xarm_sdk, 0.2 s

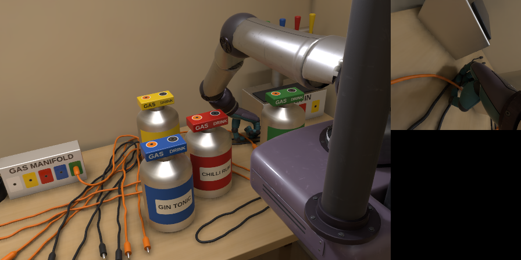R 631 -116 782, -24 0 -97, 0 -100 0, 9, tips 18 30 107, 18 64 108, 6 43 74, -10 40 66, -22 39 60. Base. Camera -318 445 1464, 81 -32 -50, -39 -92 -5
arm.set_servo_cartesian([631.4, -116.5, 782.2, 180.0, 14.0, 0.1])
arm.set_gripper_position(80)
arm.move_thumb(17.6, 29.7, 106.6)
arm.move_index(17.8, 64.3, 108.1)
arm.move_middle(6.1, 43.3, 74.2)
arm.move_ring(-10.0, 40.3, 66.2)
arm.move_little(-21.5, 39.0, 59.8)
base.move(0.0, 0.0, 0.0)

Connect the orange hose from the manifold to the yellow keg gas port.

arm.set_servo_cartesian([631.7, -116.5, 780.2, 180.0, 14.0, 0.1])
arm.move_thumb(17.6, 29.6, 106.6)
arm.move_index(17.7, 64.5, 108.2)
arm.move_middle(6.0, 43.3, 74.3)
arm.move_ring(-10.0, 40.6, 66.2)
arm.move_little(-21.4, 39.1, 60.1)
base.move(-0.1, 0.0, 0.0)
